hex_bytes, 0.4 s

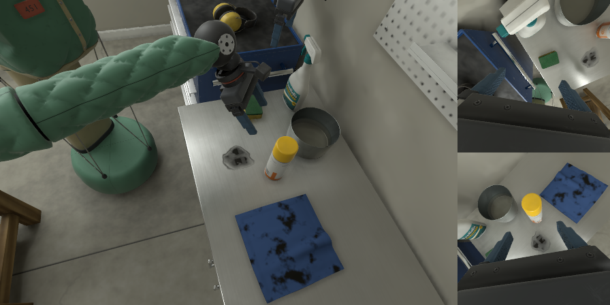R 105 495 402, 54 82 -20, -33 -1 -94, 90. L 195 459 703, 0 100 0, -48 0 -87, 110. Camera 750, 6 86 50, 100 -6 0

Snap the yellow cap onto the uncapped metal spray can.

done
